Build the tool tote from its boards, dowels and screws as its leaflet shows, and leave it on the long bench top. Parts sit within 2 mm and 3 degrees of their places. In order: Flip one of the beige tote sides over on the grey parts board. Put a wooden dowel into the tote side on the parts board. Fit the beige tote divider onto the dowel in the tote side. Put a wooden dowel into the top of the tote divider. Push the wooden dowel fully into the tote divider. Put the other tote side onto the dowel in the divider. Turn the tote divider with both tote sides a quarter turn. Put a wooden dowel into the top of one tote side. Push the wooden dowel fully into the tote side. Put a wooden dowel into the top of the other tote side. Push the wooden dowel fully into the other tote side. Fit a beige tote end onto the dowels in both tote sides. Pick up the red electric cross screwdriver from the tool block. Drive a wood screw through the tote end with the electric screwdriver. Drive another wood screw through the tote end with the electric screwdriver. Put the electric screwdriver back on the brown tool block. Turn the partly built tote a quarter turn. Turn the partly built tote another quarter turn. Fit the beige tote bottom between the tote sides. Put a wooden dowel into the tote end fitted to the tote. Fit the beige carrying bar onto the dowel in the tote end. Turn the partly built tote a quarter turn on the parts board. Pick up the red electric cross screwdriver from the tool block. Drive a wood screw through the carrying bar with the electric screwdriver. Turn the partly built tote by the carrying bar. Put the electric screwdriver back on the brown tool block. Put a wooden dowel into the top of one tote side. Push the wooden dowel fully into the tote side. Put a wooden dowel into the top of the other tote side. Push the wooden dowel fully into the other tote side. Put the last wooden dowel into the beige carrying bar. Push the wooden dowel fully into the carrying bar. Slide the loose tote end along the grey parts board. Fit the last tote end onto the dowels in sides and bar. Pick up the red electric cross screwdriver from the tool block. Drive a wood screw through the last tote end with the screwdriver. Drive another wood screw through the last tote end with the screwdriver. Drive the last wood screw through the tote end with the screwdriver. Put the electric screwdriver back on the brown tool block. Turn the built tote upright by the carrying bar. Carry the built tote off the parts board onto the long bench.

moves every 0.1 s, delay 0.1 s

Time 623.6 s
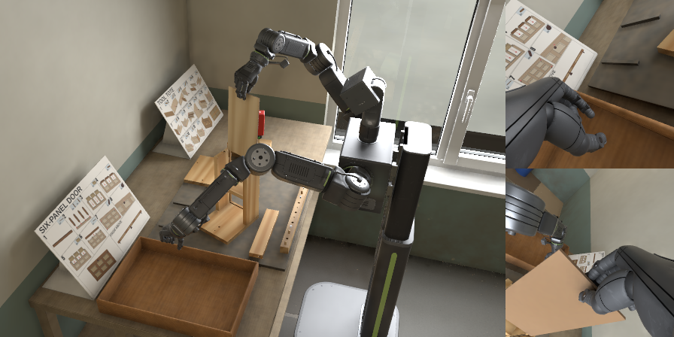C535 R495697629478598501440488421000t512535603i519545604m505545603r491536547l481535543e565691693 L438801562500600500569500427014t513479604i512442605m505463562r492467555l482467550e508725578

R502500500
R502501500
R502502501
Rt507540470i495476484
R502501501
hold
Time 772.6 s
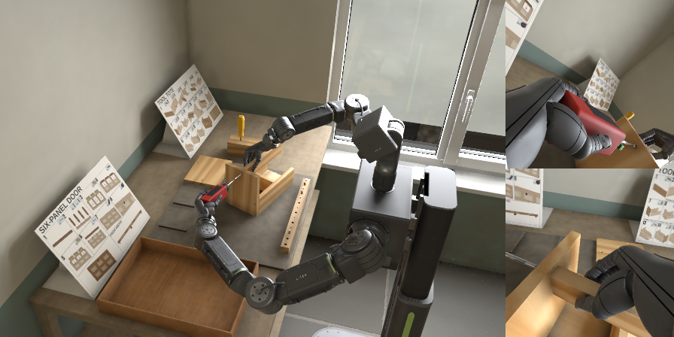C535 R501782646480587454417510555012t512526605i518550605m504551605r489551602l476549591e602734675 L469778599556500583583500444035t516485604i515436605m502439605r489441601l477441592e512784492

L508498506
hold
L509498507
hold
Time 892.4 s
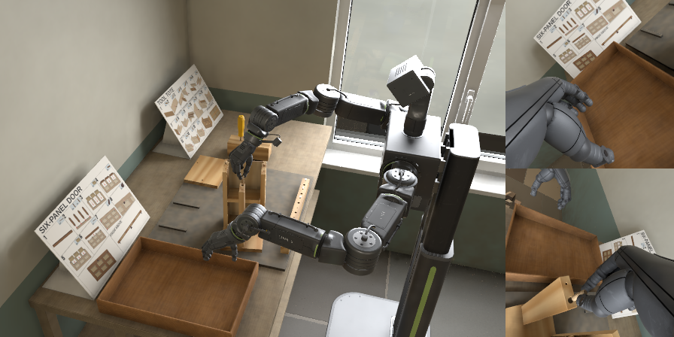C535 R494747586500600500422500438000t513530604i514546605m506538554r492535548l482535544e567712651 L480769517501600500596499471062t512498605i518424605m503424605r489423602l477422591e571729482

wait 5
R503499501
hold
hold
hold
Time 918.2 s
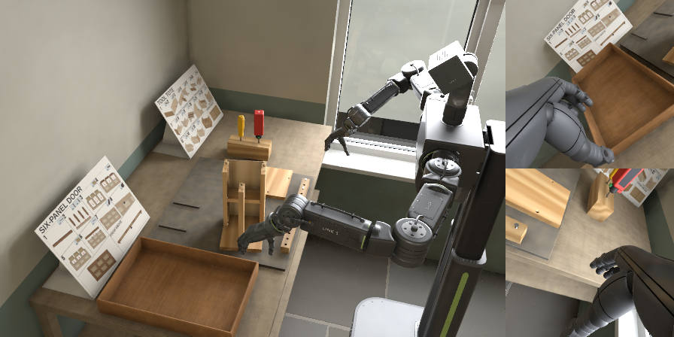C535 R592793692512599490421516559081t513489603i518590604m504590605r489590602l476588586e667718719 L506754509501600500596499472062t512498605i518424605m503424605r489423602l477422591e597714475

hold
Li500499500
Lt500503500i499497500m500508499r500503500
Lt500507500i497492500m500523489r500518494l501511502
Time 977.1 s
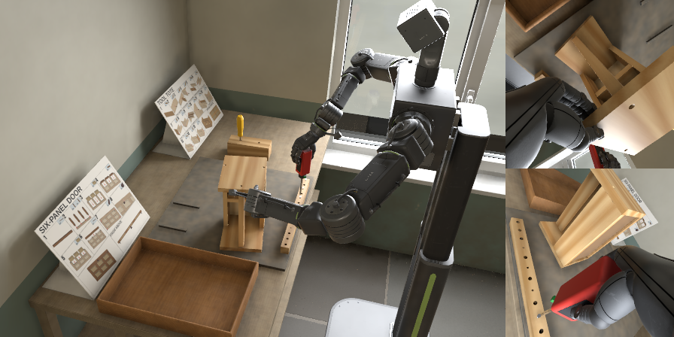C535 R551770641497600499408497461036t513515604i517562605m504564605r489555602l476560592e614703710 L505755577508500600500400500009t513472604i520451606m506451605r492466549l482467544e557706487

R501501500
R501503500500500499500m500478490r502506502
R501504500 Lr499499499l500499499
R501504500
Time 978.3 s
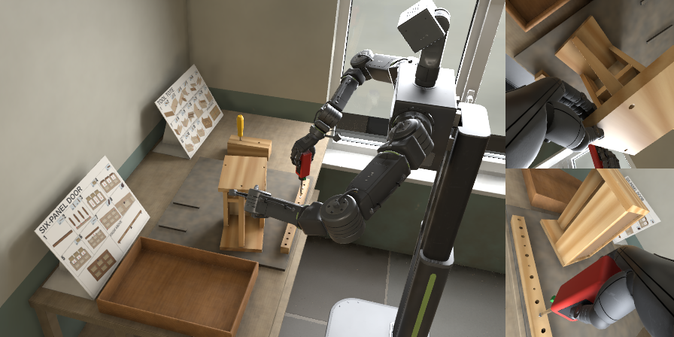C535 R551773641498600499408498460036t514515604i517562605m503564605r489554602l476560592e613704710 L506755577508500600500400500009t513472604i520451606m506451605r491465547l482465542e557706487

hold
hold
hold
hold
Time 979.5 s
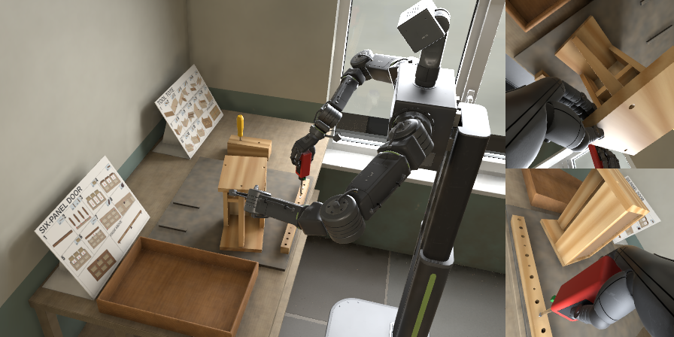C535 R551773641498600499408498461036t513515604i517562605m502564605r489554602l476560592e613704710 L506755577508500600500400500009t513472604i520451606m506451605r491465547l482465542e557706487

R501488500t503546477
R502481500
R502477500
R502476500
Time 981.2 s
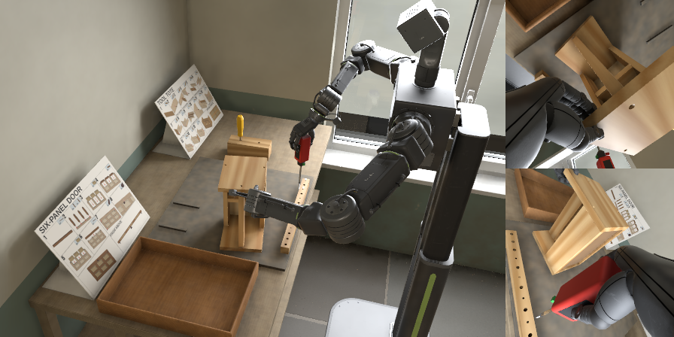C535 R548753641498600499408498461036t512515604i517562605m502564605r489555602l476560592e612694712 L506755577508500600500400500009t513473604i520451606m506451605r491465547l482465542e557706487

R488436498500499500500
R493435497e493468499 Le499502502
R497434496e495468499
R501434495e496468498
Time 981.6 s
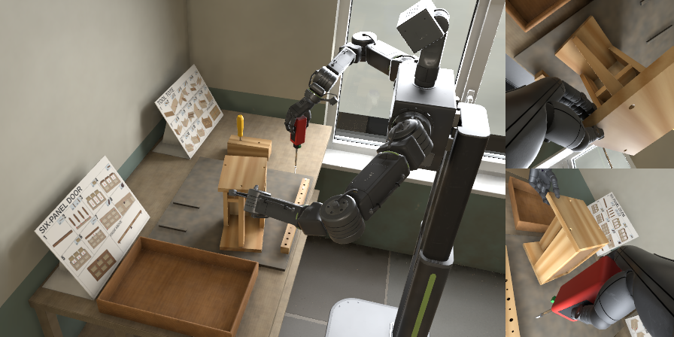C535 R544735640498600499408498460036t512515604i517562605m502564605r489555602l476560592e610684712 L505755577508500600500400500009t513473604i520451606m506451605r491465547l482465542e557706487

R503434495e497468497
R504434495499499500500
R501435495
R496439494
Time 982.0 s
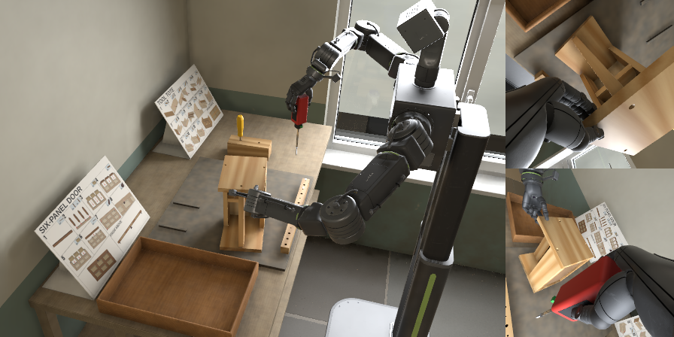C535 R543710639498600499409498460036t512515604i517562605m502564605r489555602l476560592e609673711 L505755577508500600500400500009t513473604i520451606m506451605r491465547l482465542e558706487

R485448491500499500500
R474460487500498500500
R461475482500497501500 Lt509454465i493531481r500499500
R452486478500496501500e460491471
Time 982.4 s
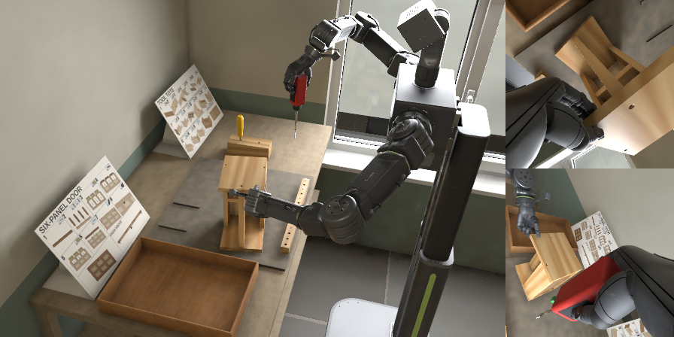C535 R539692636499600499409498458036t512515604i517562605m502564605r489555602l476560592e603665707 L506755577508500600500400500009t513473604i520451606m506451605r491465547l482465542e558706487

R446494475500496501500t504546477r502505501e457493466
R443498474500496501500
R442499474500496501500
R442500474500496501500
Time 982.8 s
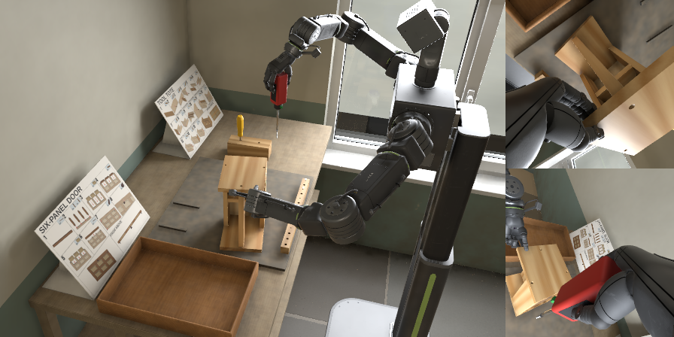C535 R523689629499600499411499454036t512515604i517562605m502564605r489555602l476560592e589662696 L506755577508500600500400500009t513473604i520451606m506451605r491464547l482465542e558706487

R443500474500497501500
R443501474500497502500
R444505475500497502500
R447510477500496502500
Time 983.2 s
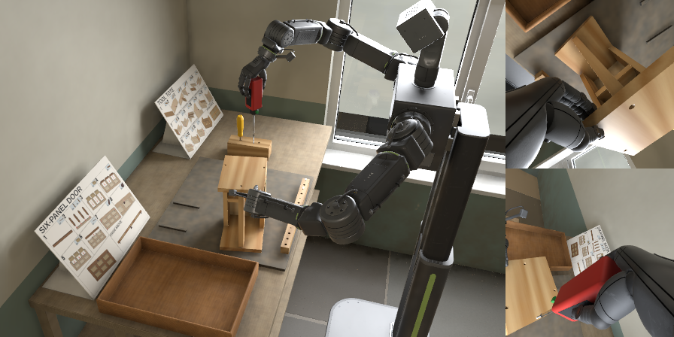C535 R500689618500600499414499450036t512515604i517562605m502565605r489555602l476560592e575663680 L505755577508500600500400500009t513473604i520451606m506451605r491464547l482465542e558706487

R454517480
R463523484500498501500
R476525490500499501500
R487524495500499501500
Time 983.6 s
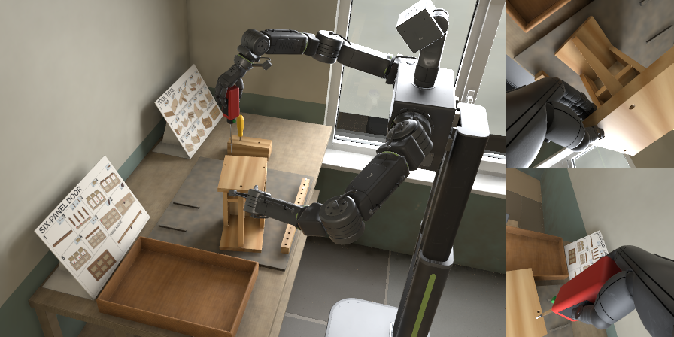C535 R483694611499600498416499446036t512515604i517562605m502565605r489555602l476560592e566667662 L505755577508500600500400500009t513473604i520451606m506451605r491464547l482465542e558706487

R496518499
R500512501e500505497
R503506501
hold
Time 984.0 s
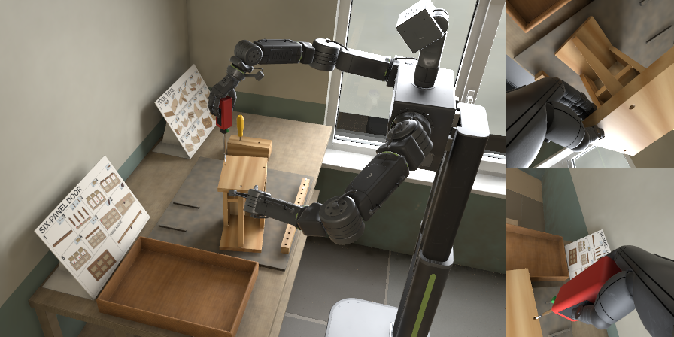C535 R479701609499600498416498445036t512515604i517562605m502565605r489555602l476560592e564671657 L505755577508500600500400500009t513473604i520451606m506451605r491464547l482465542e558706487

R503499502
hold
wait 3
R504498501
R505497502
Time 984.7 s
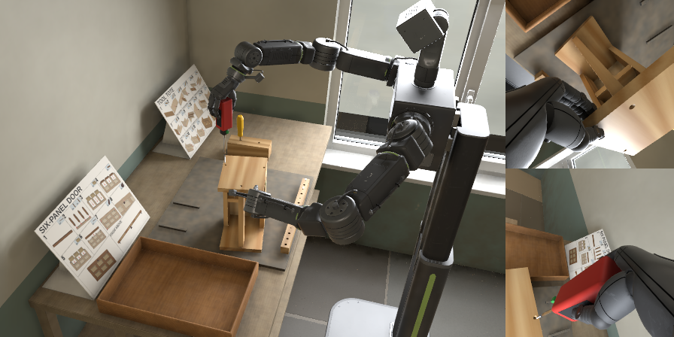C535 R479702609499600498416498445036t512515604i517562605m502565605r489555602l476560592e564671658 L505755577508500600500400500009t513473604i520451606m506451605r491464547l482465542e558706487

hold
hold
hold
hold
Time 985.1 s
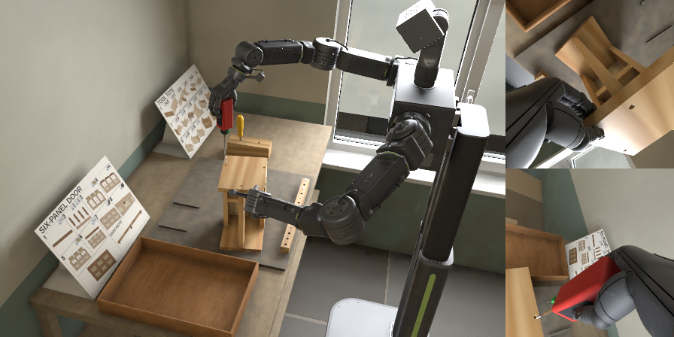C535 R479702609499600498416498445036t512515604i517562605m502565605r489555602l476560592e564671659 L505755577508500600500400500009t513473604i520451606m506451605r491464547l482465542e558706487

R503499501
R503500501499500501500
R503502501
R503503501
R503505501499500500500
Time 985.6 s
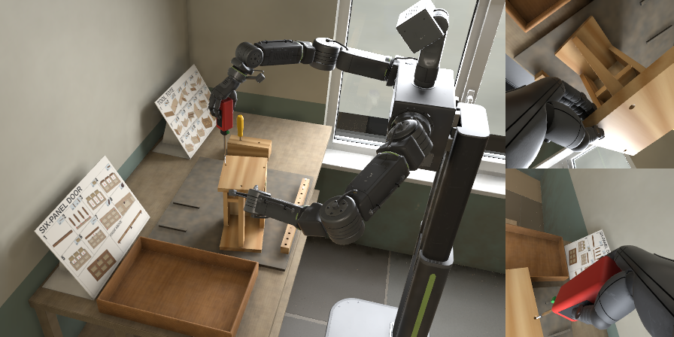C535 R479702609498600498416497445036t512515604i517562605m502565605r489555602l476560592e564671659 L505755577508500600500400500009t513473604i520451606m506451605r491464547l482465542e558706487

R503506501
R503506501
R503506501
R503505501
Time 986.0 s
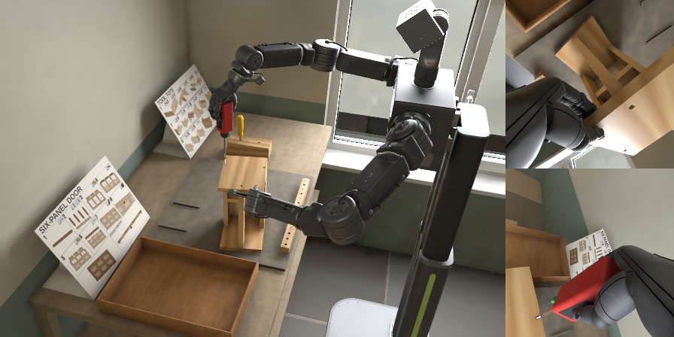C535 R479705609498600497416497445036t512515604i517562605m502565605r489555602l476560592e564673660 L505755577508500600500400500009t513473604i520451606m506451605r491464547l482465542e558706487

R503503501
R503501501
hold
hold
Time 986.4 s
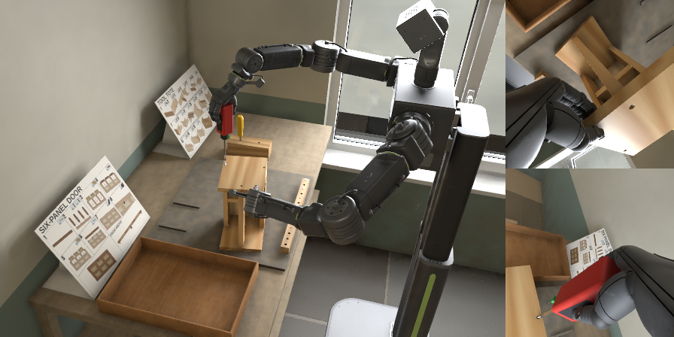C535 R479706609498600497416497445036t512515604i517562605m502565605r489555602l476560592e564674660 L505755577508500600500400500009t513473604i520451606m506451605r491464547l482465542e558706487

hold
R503499501
R504500501
R504501502
R504502502
R503502502
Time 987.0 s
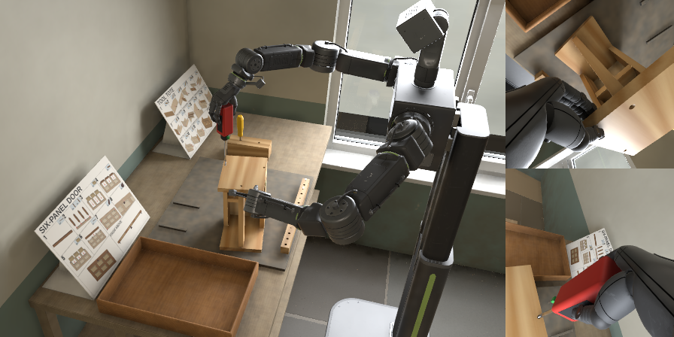C535 R479707609498600497416497445036t512515604i517562605m502565605r489555602l476560592e564674661 L505755577508500600500400500009t513473604i520451606m506451605r491464547l482465542e558706487

R503502501
Rm502478491r502504500
hold
hold
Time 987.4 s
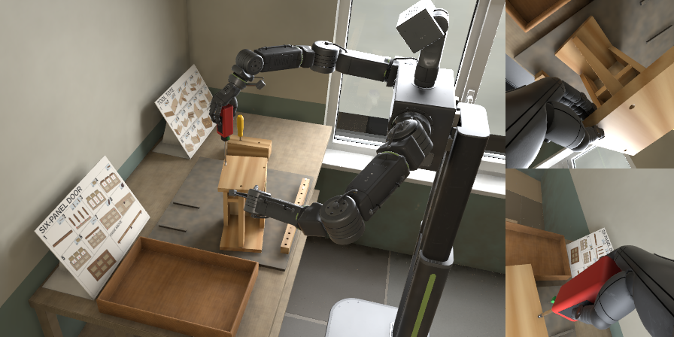C535 R480708610498600497416497445036t511515604i517562605m502565605r489555602l476560592e564675661 L505755577508500600501400500009t513473604i520451606m506451605r491464547l482465542e558706487

Rt506546477r502502501
hold
hold
R503503501r501504501
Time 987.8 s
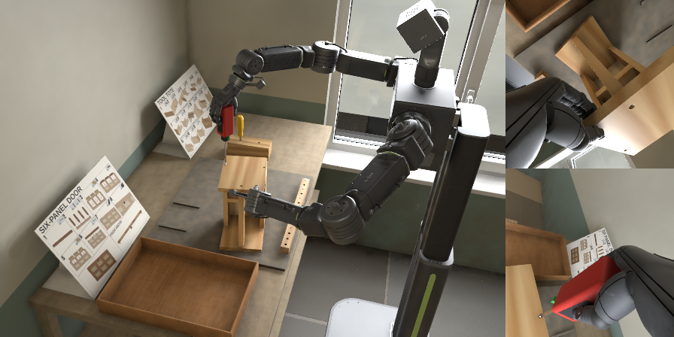C535 R480708609498600497416497445036t511515604i517562605m503565605r489555602l476560592e564675661 L506755577508500600500400500009t513473604i520451606m506451605r491464547l482465542e558706487

R503506501
R502508501
R502511501
R501512501
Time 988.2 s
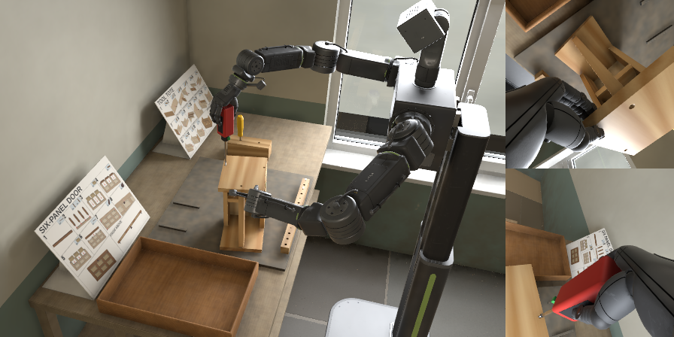C535 R480708609498600497416496445036t511515604i517562605m503565605r489556602l476560592e564675661 L506755577508500600501400500009t514472604i520451606m506451605r491464547l482465542e557706487

R501513502t508548475i500471489m501483495r501502500
hold
R501514502r501500500
Rr502498500
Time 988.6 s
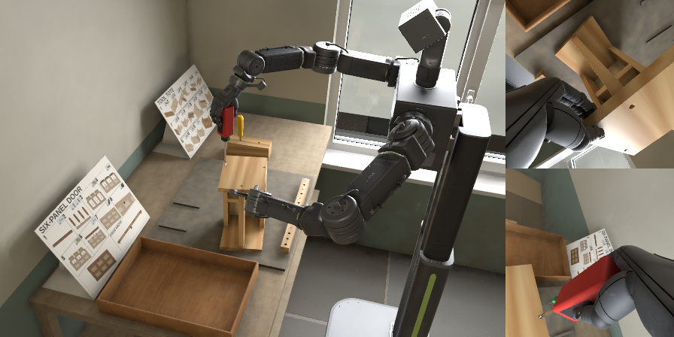C535 R480709609497600496417496445036t511515604i515563605m504565605r488556602l476560592e564675661 L506755577508500600501400500009t514472604i520451606m506451605r491464547l482465542e557706487

hold
R500514502
hold
hold
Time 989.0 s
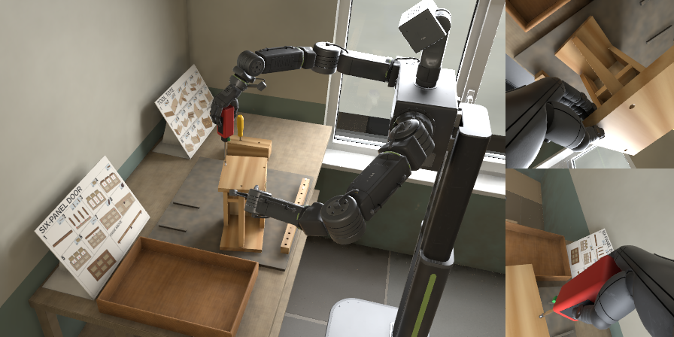C535 R480709609497600496417496445036t511515604i515563605m504565605r488556602l476560592e564676661 L506755577508500600501400500009t514472604i520451606m506451605r491464547l482465542e557706487

R500514502r502499500
hold
hold
R501514502
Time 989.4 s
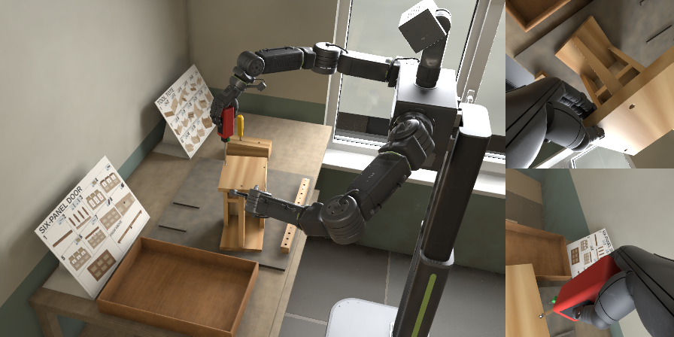C535 R480709609497600496417496445036t511515604i515563605m504565605r488556602l476560592e564676661 L506755577508500600501400500009t514472604i520451606m506451605r491464547l482465542e557706487

hold
hold
R500514502
hold
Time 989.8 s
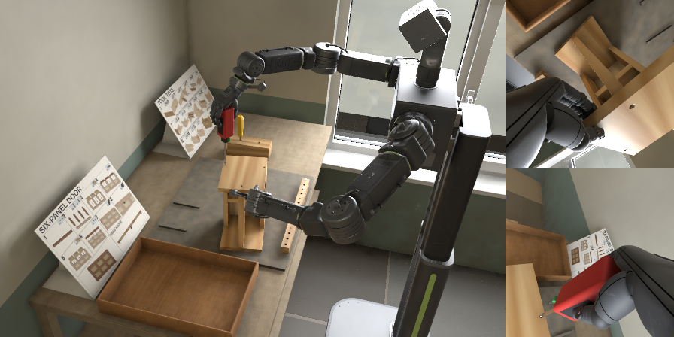C535 R480710609497600496417496445036t511515604i515563605m504565605r488556602l476560592e564676661 L506755577508500600501400500009t514472604i520451606m506451605r491464547l482465542e557706487

R500514502 Lt507454466i492532480
hold
R501514502
hold
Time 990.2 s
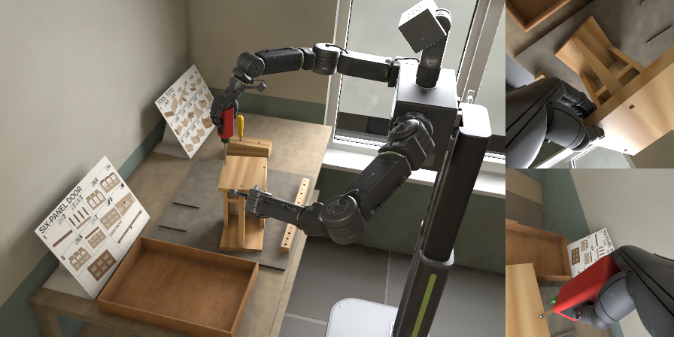C535 R480710609497600496417496445036t511515604i515563605m504565605r488556602l476560592e564676661 L506755577508500600501400500009t514473604i521451606m506451605r491464547l482465542e557706487

R500514502
R500514502
R500514502
hold
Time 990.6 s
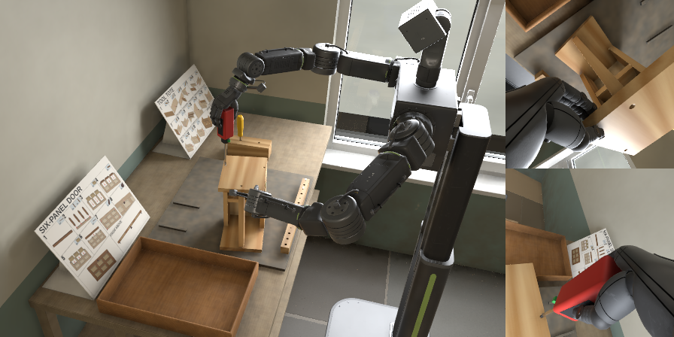C535 R480711609497600496417496445036t511515604i515563605m504565605r488556602l476560592e564677661 L506755577508500600501400500009t514473604i521451606m506451605r491464547l482465542e557706487

R501514502
R501514502
R500514502
R500514502
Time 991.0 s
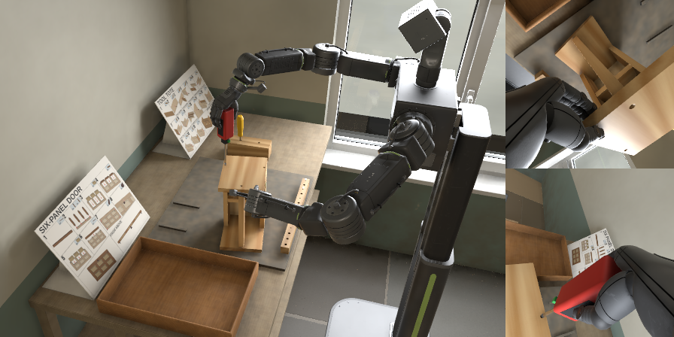C535 R480711609497600496417496444036t510516604i515563605m504565605r488557602l476560592e564677661 L506755577508500600500400500009t514473604i521451606m506451605r491464547l482465542e557706487

R500514502
Rr501497499
R500514503
R500514503
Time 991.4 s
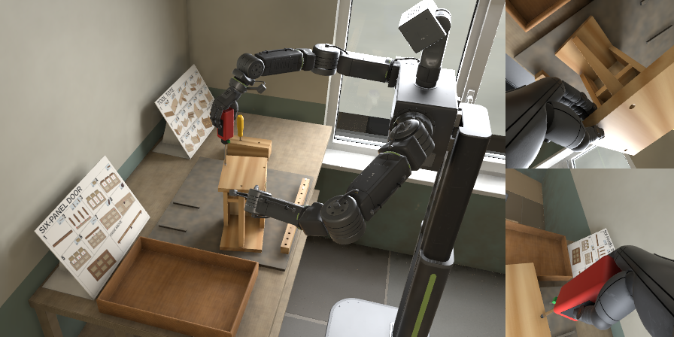C535 R480711609497600496417496444036t510516604i515563605m504566605r488557602l476560592e564677661 L506755577508500600500400500009t514473604i521451606m506451605r491464547l482465542e557706487

R500514503
hold
R500514502t509547476r502496499
R500514502
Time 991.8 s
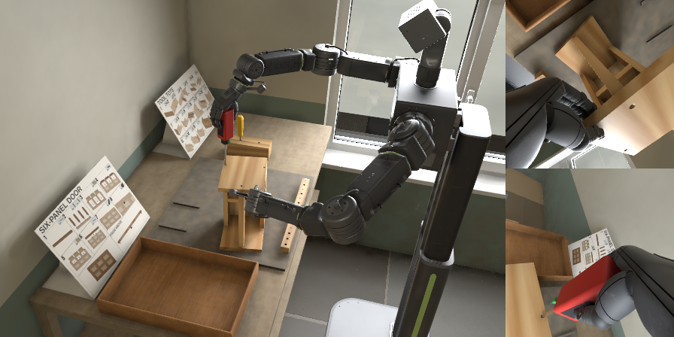C535 R480712609497600496417496444036t510516604i515563605m504566605r488556601l476560592e564677661 L506755577508500600501400500009t514473604i521451606m506451605r491464547l482465542e557706487

hold
R501514503
R501514503
R500514503
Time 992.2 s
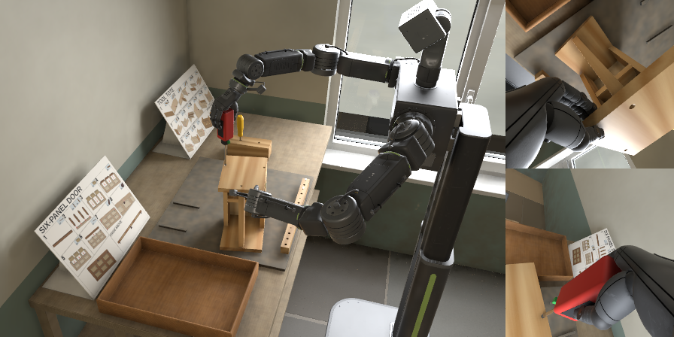C535 R480712609497600496417496444036t509516604i515563605m504566605r488556601l476560592e564678661 L506755577508500600500400500009t514473604i521451606m506451605r491464547l482465542e557706487

hold
hold
hold
hold
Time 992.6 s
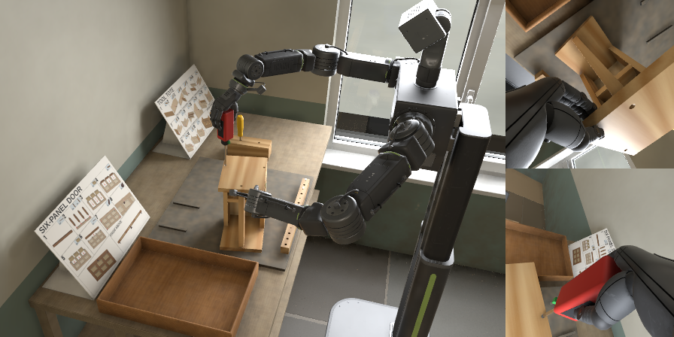C535 R480712609497600496417496444036t509516604i515563605m504566605r488557601l476560592e564678661 L506755577508500600500400500009t514473604i521451606m506451605r491464547l482465542e557706487

hold
R501513503
R501514503
Rt511546476r502493498
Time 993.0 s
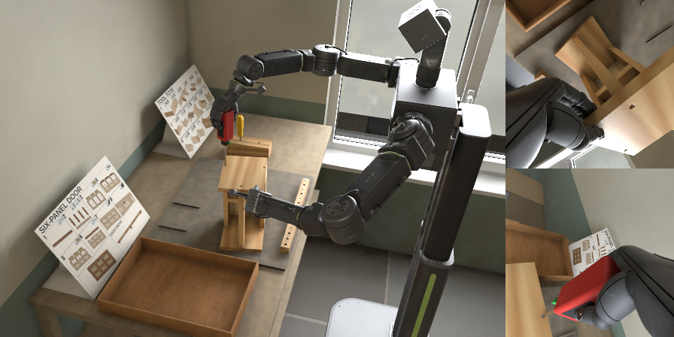C535 R480713609497600496417496444036t507516603i516563605m504566605r488557602l476560592e564678661 L506755577508500600500400500009t514473604i521451606m506451605r491464547l482465542e557706487

R500514503
hold
R500515503
hold
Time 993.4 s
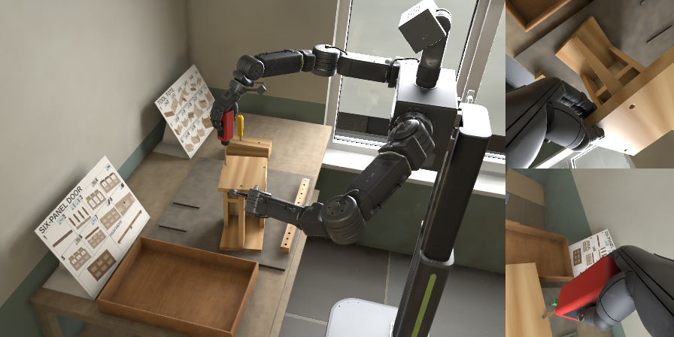C535 R480713609497600495418495443036t506516603i516563605m505566605r488557602l476560592e564678661 L506755577508500600501400500009t514472604i521451606m506451605r491464547l482465542e557706487

hold
hold
hold
hold
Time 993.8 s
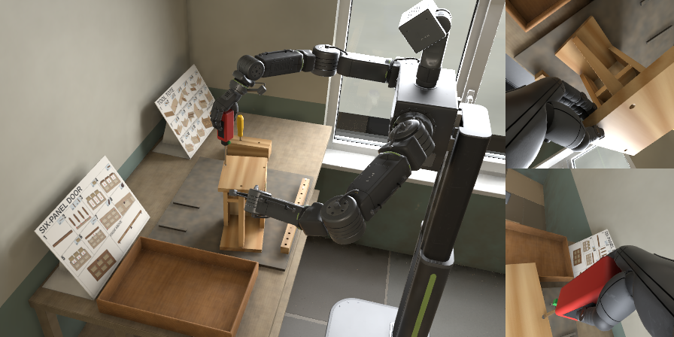C535 R480713609497600495418495443036t506516603i516563605m505566605r488558601l476560592e564678661 L506755577508500600501400500009t514472604i521451606m506451605r491464547l482465542e557706487

hold
hold
R500503503501501500500
R500504503501502499500
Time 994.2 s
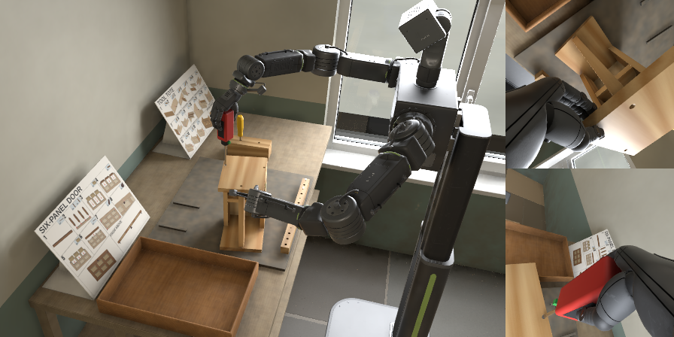C535 R480713609497600495418495443036t506516603i516563605m505566605r488558601l476560592e564678661 L506755577508500600501400500009t514472604i521451606m506451605r491464547l482465542e557706487

R500497504501503499500
R503487504
R511476508
R521466512501503501500r502498500
